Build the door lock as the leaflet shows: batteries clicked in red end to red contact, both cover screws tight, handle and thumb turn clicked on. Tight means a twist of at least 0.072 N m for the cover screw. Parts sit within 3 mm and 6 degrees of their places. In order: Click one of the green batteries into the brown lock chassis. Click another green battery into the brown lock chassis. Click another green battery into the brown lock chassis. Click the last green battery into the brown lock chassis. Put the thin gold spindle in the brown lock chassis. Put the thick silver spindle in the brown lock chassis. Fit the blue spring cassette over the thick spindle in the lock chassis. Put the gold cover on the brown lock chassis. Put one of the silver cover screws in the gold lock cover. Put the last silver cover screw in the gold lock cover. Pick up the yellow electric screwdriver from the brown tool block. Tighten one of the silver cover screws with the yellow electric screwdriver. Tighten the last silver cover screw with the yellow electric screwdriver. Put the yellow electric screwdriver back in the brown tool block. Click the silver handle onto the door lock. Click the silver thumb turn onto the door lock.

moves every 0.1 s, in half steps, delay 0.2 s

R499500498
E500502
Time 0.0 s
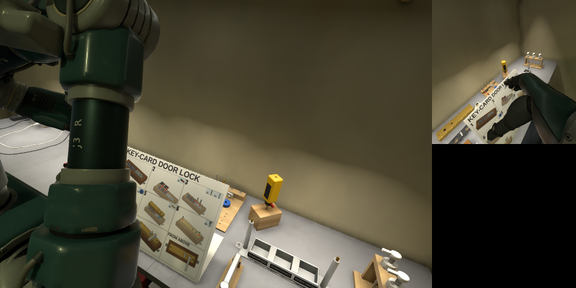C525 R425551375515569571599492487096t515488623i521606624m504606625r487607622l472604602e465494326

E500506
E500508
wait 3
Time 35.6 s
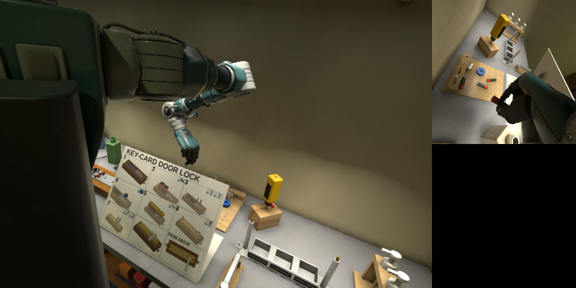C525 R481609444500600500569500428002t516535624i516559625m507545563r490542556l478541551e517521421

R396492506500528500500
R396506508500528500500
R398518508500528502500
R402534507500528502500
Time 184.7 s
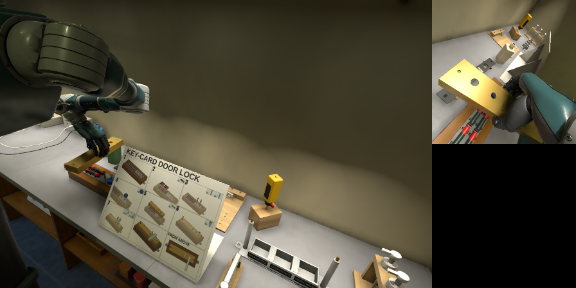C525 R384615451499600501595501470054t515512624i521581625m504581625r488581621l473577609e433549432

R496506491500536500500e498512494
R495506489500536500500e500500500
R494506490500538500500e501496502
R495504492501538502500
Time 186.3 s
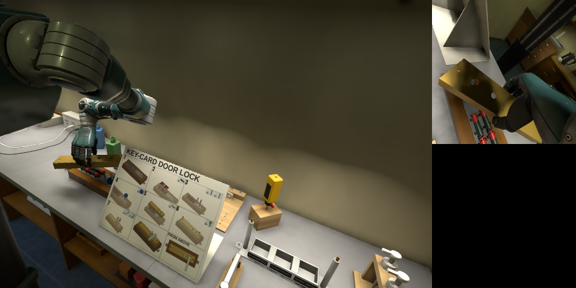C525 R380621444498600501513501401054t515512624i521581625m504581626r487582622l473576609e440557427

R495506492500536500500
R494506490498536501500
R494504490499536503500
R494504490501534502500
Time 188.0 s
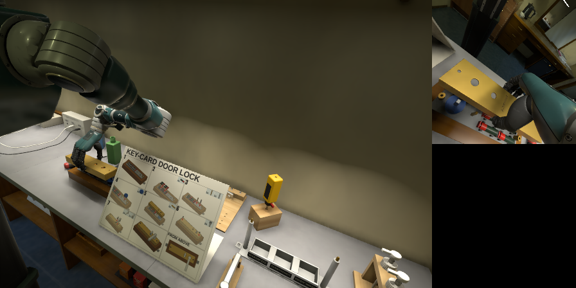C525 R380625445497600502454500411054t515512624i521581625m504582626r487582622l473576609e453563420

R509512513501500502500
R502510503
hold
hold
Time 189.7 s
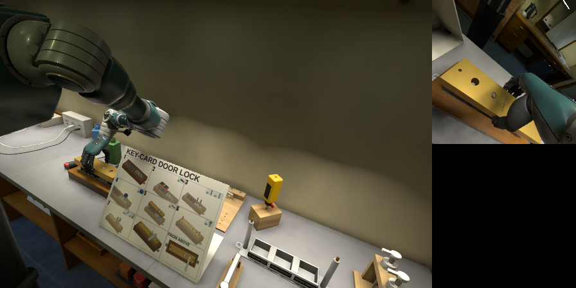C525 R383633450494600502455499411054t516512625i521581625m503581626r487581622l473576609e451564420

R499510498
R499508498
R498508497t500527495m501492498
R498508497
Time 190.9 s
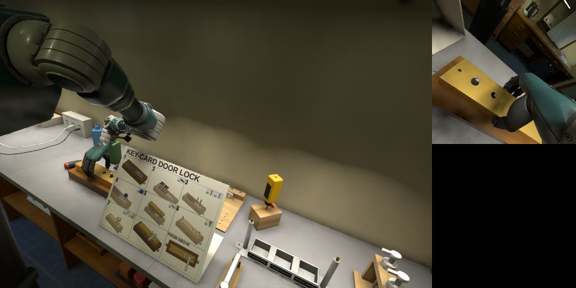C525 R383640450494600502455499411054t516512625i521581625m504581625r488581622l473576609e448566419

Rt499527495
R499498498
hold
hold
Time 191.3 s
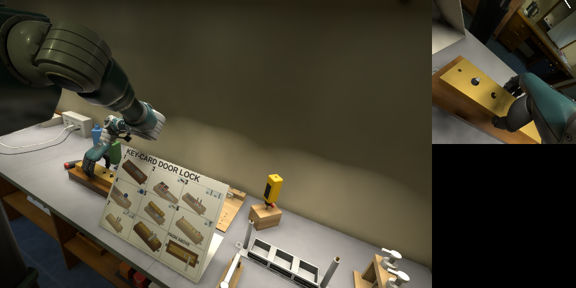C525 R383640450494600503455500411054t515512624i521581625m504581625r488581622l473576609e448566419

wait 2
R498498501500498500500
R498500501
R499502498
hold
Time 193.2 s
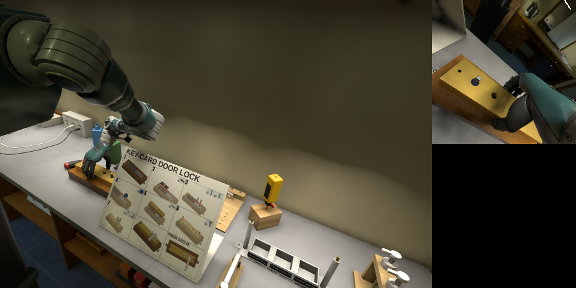C525 R383641450494600502456499410063t515507625i521586626m504586626r487586622l473581609e447566419

Rl500504498
R499482498
R499460498502500499500
R500452500t500501500
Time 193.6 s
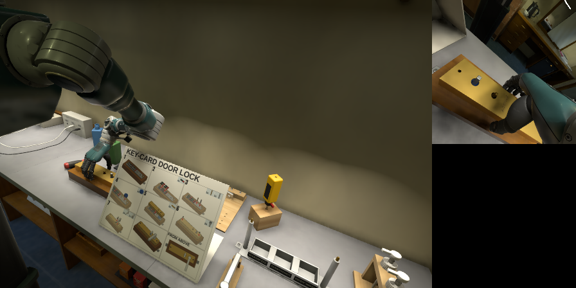C525 R383639450494600502456499410077t515501625i521592626m504592626r487592622l473591608e447566419

R499458498
R499472498
hold
hold
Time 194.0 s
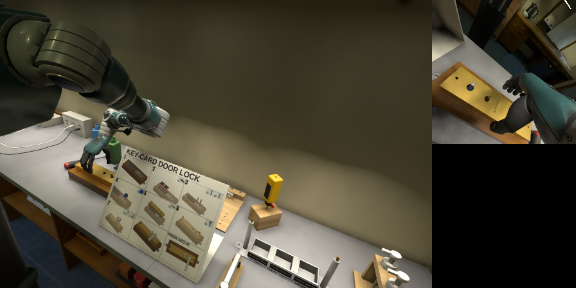C525 R384631450494600503456500410076t515501625i521592626m504592626r487592622l473590609e452563421

R498500497
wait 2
Rt500498500i501503500m500501500r500497500
Rt500493500i502508500m501505500r500477495l500492502
Rt500489499i502511499m502510500r501453474l504464496
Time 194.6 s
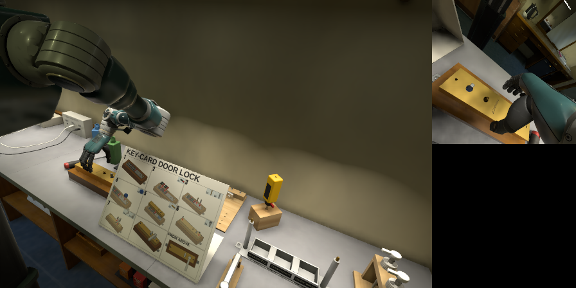C525 R384631450494600503456500410076t515501625i521592626m504592626r487592622l473590609e452563421

Rt500489499i502506500m502512500r502456455l506449472
Ri501505499r499474456l504462451
Rr501494472
Rr501499492l500501482
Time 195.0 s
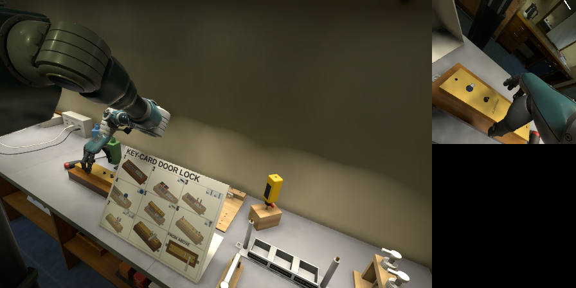C525 R384631450494600503456500410096t515489623i523603625m506604626r488542586l479542593e452563420

Rr501500498l500502494
R497492499500498500500t500504501i500496501m500497499r501500497l501502496
R497472499500490500500t500509502i500491501m500491500
R497446499500482500500t500511501i500488501m500489500
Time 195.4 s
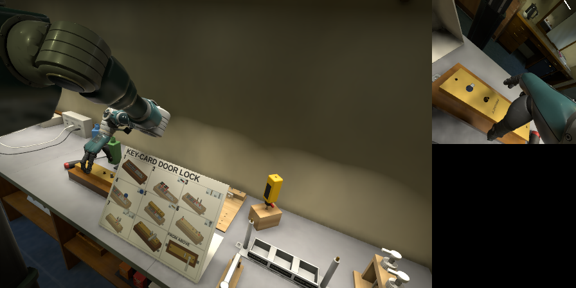C525 R384631450494600503456500410096t515488623i524605624m506606626r490540570l478538563e452563420

R497420499500476500500t500513500i500489500m500488500
R500404500502470499500t500510500i500490500m500488500
R506400498501466497500t500511500i500490500m500488500
R515406497501464497500t500513500i500490500m500488500e504440533
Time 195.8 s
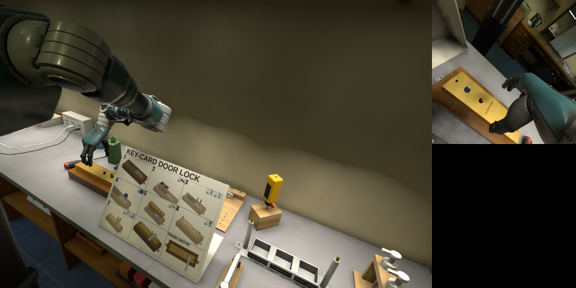C525 R384617450493600503470501405074t515502625i523591626m506592625r491540566l479539560e453556425

R532422498501462497500t500511500i500489500m500488500e518428531
R554440499501462497500t500510500i500489500m500488500e531422526
R572456497501464497500t500509500i500488500m500488500e543424515
R585470495501464497500t500509500i500487500m500488500e552424507
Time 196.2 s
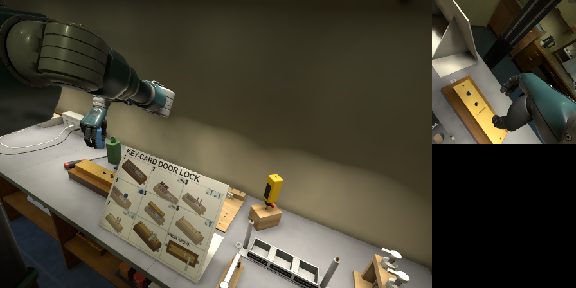C525 R389598450494600503498503400046t515516625i523577626m506576626r491540566l479539560e457541432

R598486494499464498500t500510500m500492500e557424499
R606494494499464498500t500511500i500493500m500494500e559442488
R606498494501464497500t500503499i500496499m500497499e557448482
R606500494501464497500m500499500e557450478
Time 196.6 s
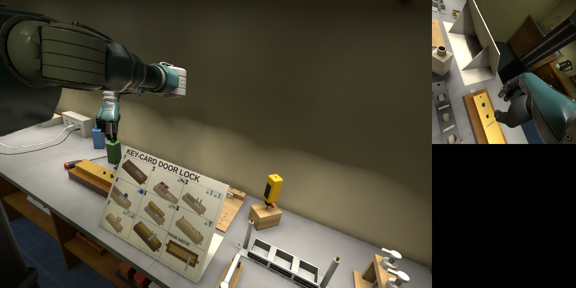C525 R406593449495600502522503402024t515526625i524564626m506564626r491540566l479539560e466528432

R606498494501466497500t500501499i500498499m500499499
R604498492501466497500t501512497i499495498m500495498r499500498l500500498e558474465
R606498494501464497500t502521494i499491497m500491496r500500497e551458468
R606500494501464497500t502523491i498489496m500489495r500500497l500500497e551458465
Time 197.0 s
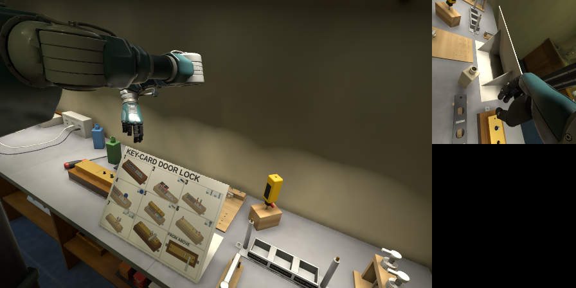C525 R430593448495600502547504412016t515530624i523560625m506561625r491540566l479539560e480519427

R604498492500466496500t499493503i501505502m500504502r500500501l500499501
R606498491500466496500l500500502
R606500491501464497500l500500502
R606500494501464497500
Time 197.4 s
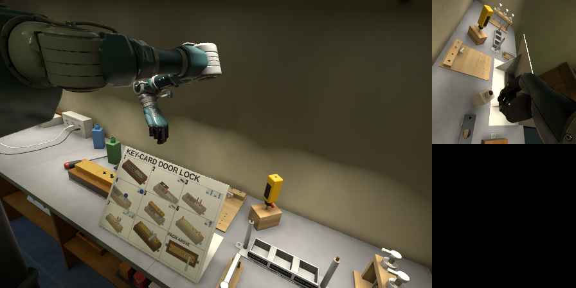C525 R454593447496600501569504427000t516545620i523555623m506554622r490540564l479539558e492511418

R604502492501464497500
R603508493501464497500t500499500
R603518493501464497500
R600528493501464497500
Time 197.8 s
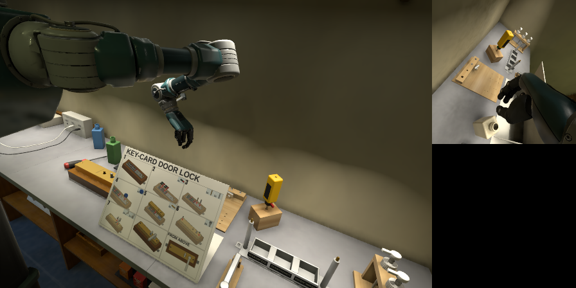C525 R477594446497600501586503449011t515534624i524560625m506560625r490540566l479539559e504508404

R596540493501462497500e534526435
R593550493501462497500
R588560493501464497500
R582566495501464497500
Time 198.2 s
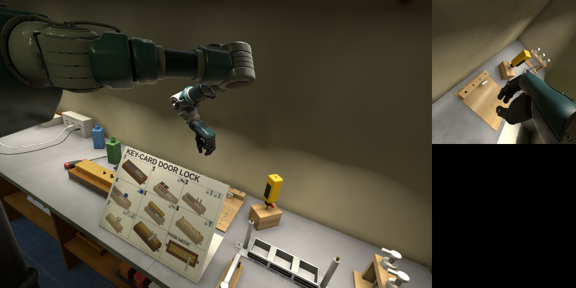C525 R502601445498600500598502478012t515533624i524560625m506560625r490540566l479539559e513512387

R579568494502464499500e512540456
R579570494502464499500e510536463
R580570491502464499500e505526478
R575568495502466499500e501534483
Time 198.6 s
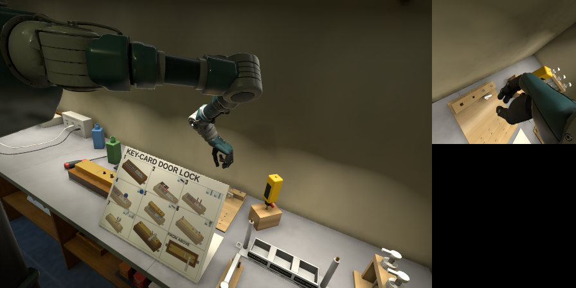C525 R519614444499600499600501502012t515533624i524560625m506560625r490540566l479539559e515516380

R569562496502468499500e498534494
R561554494502474499500e496526500
R544540498502480499500e495522503
R528526499502486499500e495516510
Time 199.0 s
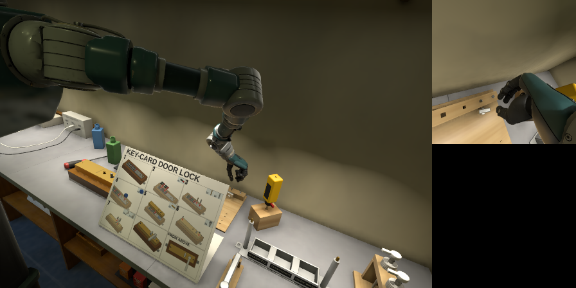C525 R536629443499600499596501527012t515533624i524560625m506560625r490540566l479539559e516523377

hold
R500500500
hold
hold
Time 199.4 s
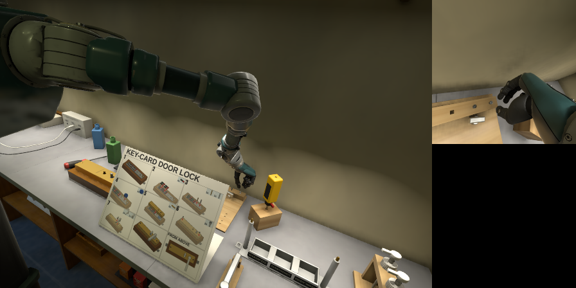C525 R543635443500600499593501538012t515533624i524560625m506560625r490540566l479539559e515525378

hold
R497504499
R497508502
R497510502
R497510502502500499500
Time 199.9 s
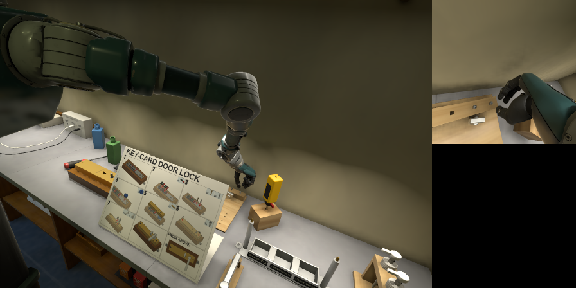C525 R543636443500600500593500537012t515533624i524560625m506560625r490540566l479539559e515526378

R498508501
R498508501
R497508502
R497508502
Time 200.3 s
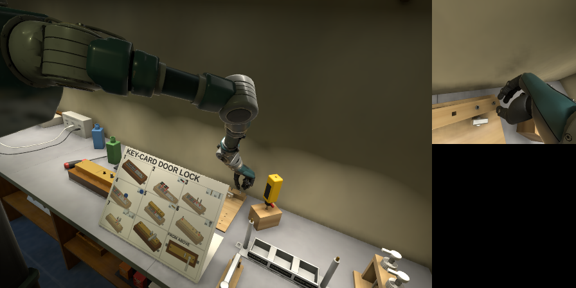C525 R543638444500600500593500537012t515533624i524560625m506560625r490540566l479539559e514527380

R497508502
R497510499
R498508501
R498508501
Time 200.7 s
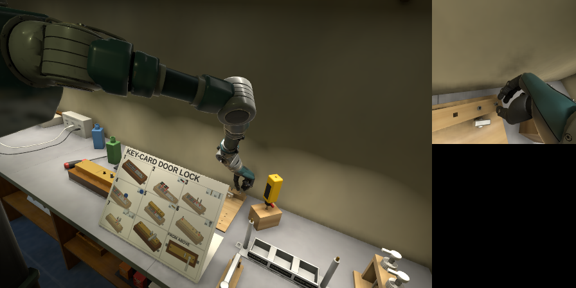C525 R543641445500600500593500537012t515533624i524560625m506560625r490540566l479539559e513530382

R498508501
R497510499
R497508499
R497504499
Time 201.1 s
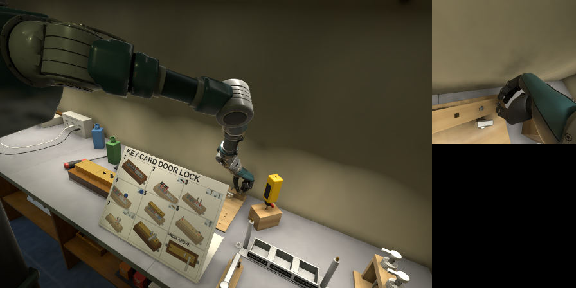C525 R543643445500600500593500537012t515533624i524560625m506560625r490540566l479539559e512531383

R497502499
R497504499
R499504498
R498504497
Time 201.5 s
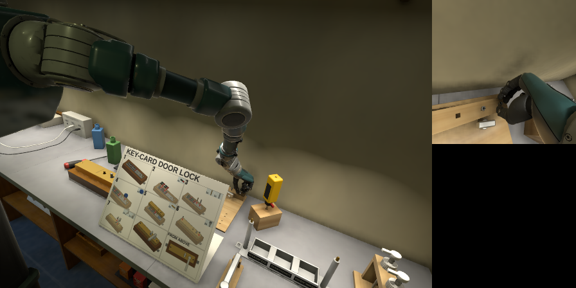C525 R543645446500600500593500537012t515533624i524560625m506560625r490540566l479539559e512532384

R496502498
R496498498
hold
hold
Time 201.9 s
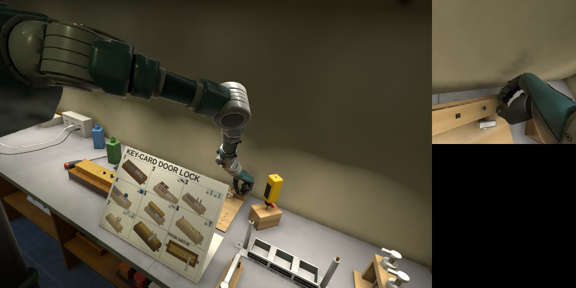C525 R543646446500600500593500537011t515534624i524560625m506560625r490540566l479539559e511533384

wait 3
Rt500502500i500498500m500498500
Rt500504500i500496500m500496500
Rt500504500i500495500m500496500
Rt500504500i500495500m500495500
Rt500504500i500495500m500495500
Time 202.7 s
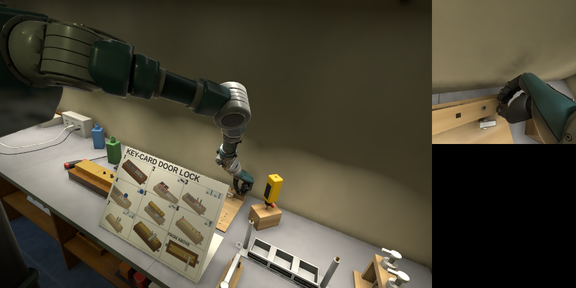C525 R543646446500600500593500537007t515536624i524557625m506557625r490540566l479539559e511533384

Rt500504500i500495500m500495500
Rt500502499i499499499m500500499
Rt501506497i499498498m500499498r500501498l500500498
Rt501505498r500500497
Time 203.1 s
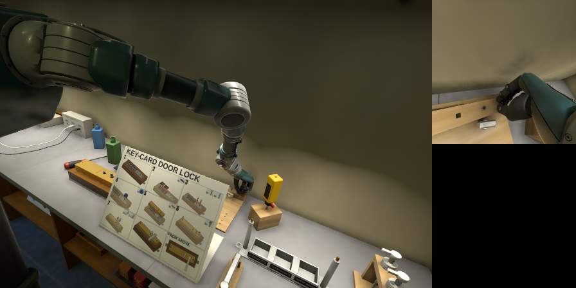C525 R543645446500600500593500537000t515538625i524553626m506553626r490540566l479539559e511533384

R496500498t501506498i499497499m500496499r500500497l501500497
Rt500505499r500500497
Ri499496499r500500497l501501498
hold
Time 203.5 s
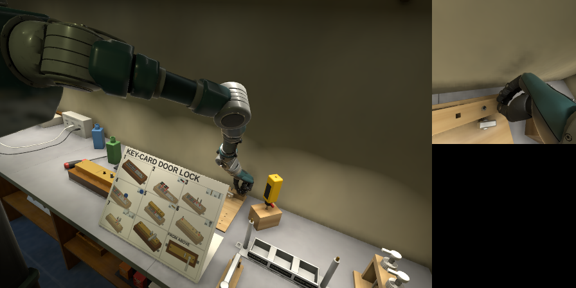C525 R543646446500600500593500537000t515539624i524554625m506554625r490540563l479539557e511533384

Rm500498499r500501498l500501498
R499496498
R499492498
R496490498i499497499
R496488498
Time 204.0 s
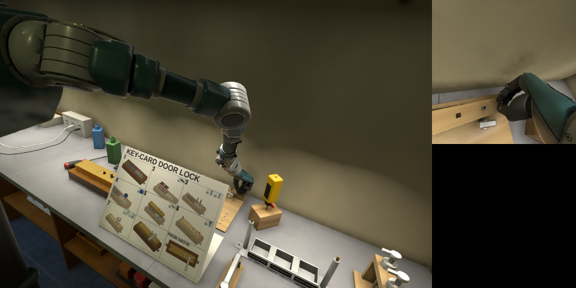C525 R543645446500600500593500537000t515539624i524553625m506553625r490541560l479541554e511533384

R499488498
R496490498
R490492499
R487496499
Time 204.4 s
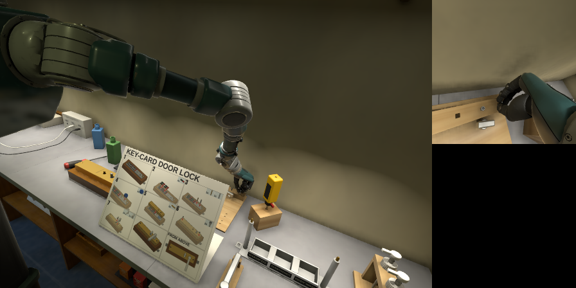C525 R543644446500600500593500537000t515539624i524553625m506553625r490541559l479541554e512531383

R490500499
R493504497
hold
R496502498
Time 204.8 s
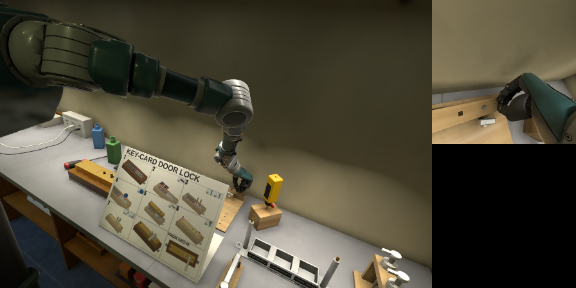C525 R542643446500600500593500537000t515539624i524553625m506553625r490541559l479541554e512531383

hold
hold
R499500498
hold
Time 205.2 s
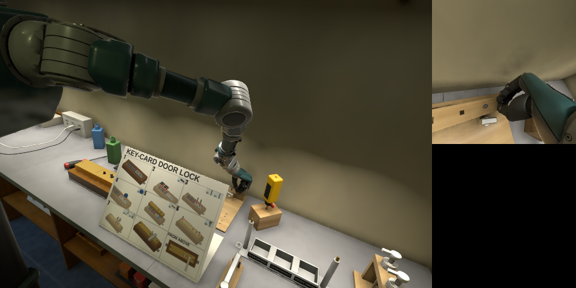C525 R541644446500600500593500537000t515539624i524553625m506553625r490541559l479541554e512532383

hold
R498492497
R498480497
R497462499
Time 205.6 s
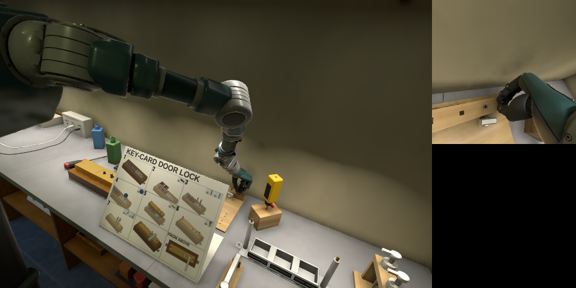C525 R542644446500600500593500537000t515539624i524553625m506553625r490541559l479541554e512532383

R491448501
R468442506
R440446517
R413464527
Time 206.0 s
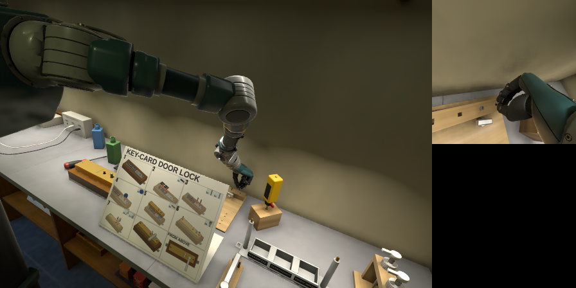C525 R541637446500600500593499537000t515539624i524553625m506553625r490541559l479541554e514527380

R400482533e489496535
R394494535
R394498535
R395500532
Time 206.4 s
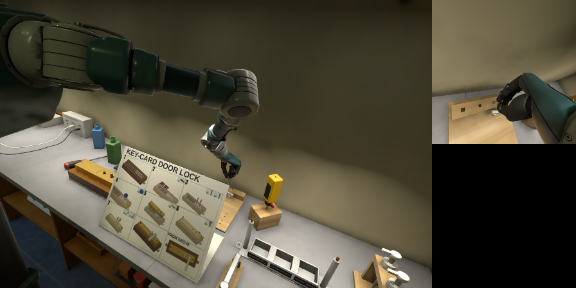C525 R525628451500600500593499537000t515539624i524553625m506553625r490541559l479541554e514524382

R393498533501500502500
R393500533
R393500533
R396500534e452518566
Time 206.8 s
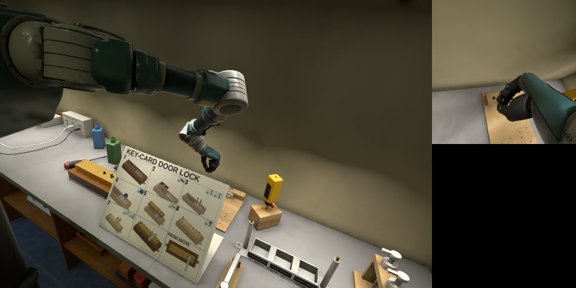C525 R502628459500600500593500537000t515539624i524553625m506553625r490541559l479541554e509527393

R394498535
R394498535
R395500532
R392500529500504500500
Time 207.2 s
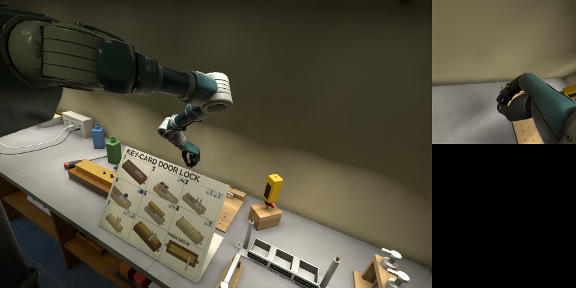C525 R479628467500600500593500537000t515539624i524553625m506553625r490541559l479541554e499531407

R391498522500510500500
R395498510500520500500
R404498498501528502500
R425500484501534502500
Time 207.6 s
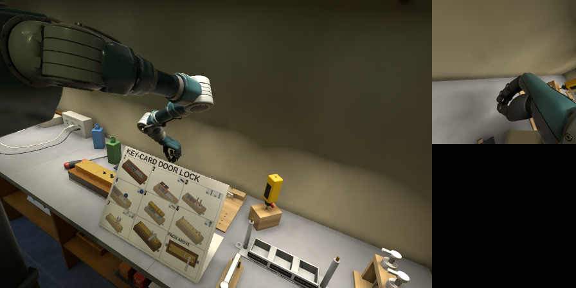C525 R456628473500600500594500534000t515539624i524553625m506553625r490541559l479541554e485536419

R448498474502536499500
R461500468500538500500
R465500468500538500500
R467500467500538500500
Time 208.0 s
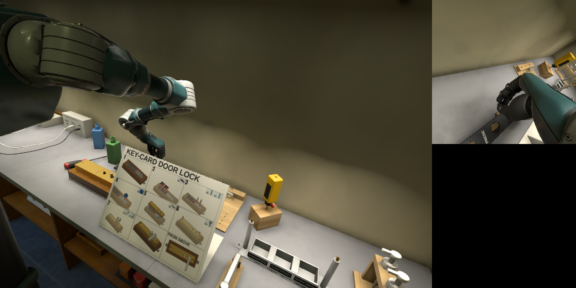C525 R440628471500600501599500510000t515539624i524553625m506553625r490541559l479541554e473542425

R467498467500538500500
R467500464500538500500e479512504
R468500466500538500500e479496511
R468498468500538500500e479486516
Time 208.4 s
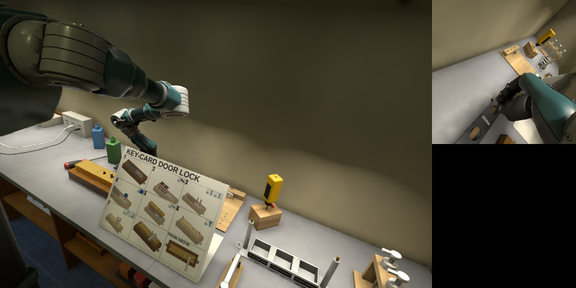C525 R433628464499600501598501481000t515539624i524553625m506553625r490541559l479541554e468546425

R468498468500538500500e480492513
R468500466500538500500e482492509
R468500466499538503500e487498506
R467498467499538503500
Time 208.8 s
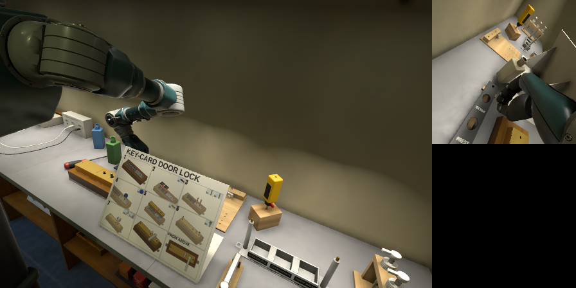C525 R425628456500600501587501451000t515539624i524553625m506553625r490541559l479541554e462545428

R467500467498538501500
R467500467500536500500
R467500464500536500500
R467500464500538500500
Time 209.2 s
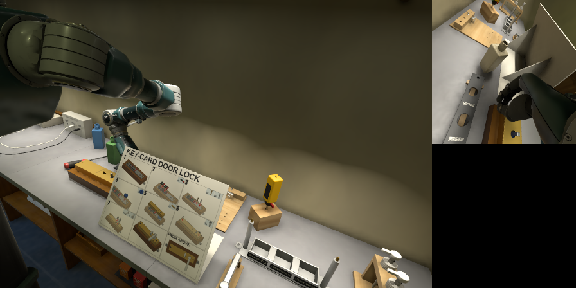C525 R419628449499600501572501430000t515539624i524553625m506553625r490541559l479541554e461547428

R468500466498538501500
R471500469498534501500
R474500474500530500500
R480498480500524500500
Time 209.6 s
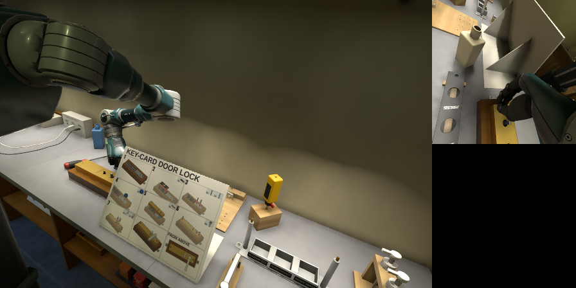C525 R413628442499600500549501413000t515539624i524553625m506553625r490541559l479541554e462551425

R485500484500516500500
R492500491501508502500
hold
hold
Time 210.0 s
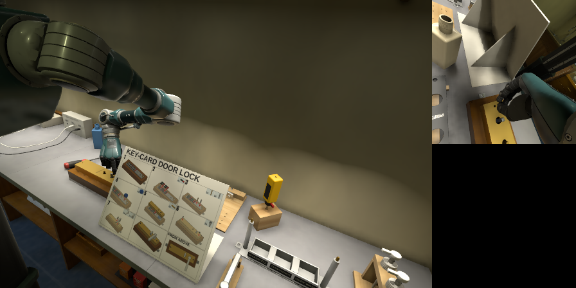C525 R408628438499600500533501405000t515539624i524553625m506553625r490541559l479541554e462553424

hold
R496512498499500498500
R495522496
R497524495498498501500
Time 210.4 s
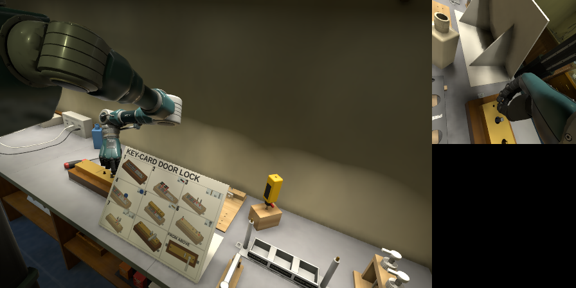C525 R408628438498600501532501405000t515539624i524553625m506553625r490541559l479541554e463553423

R499520498
R499510498500500500500
R499502498
hold
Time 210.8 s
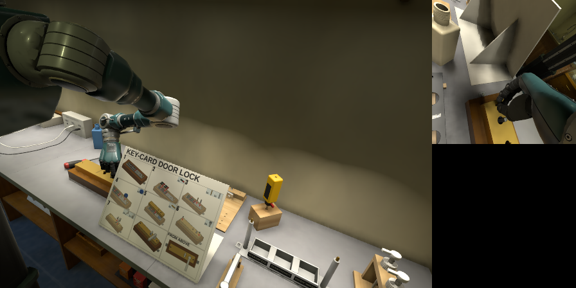C525 R408633437498600499532500405000t515539624i524553625m506553625r490541559l479541554e461556423

hold
R497500499
R497502499502500499500
R496504498
R498504497
hold
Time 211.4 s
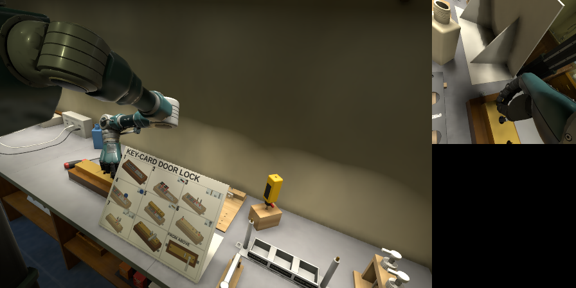C525 R408634437499600500532500405000t515539624i524553625m506553625r490541559l479541554e461556423

R499502498
R499504498
R497504499
R497504499
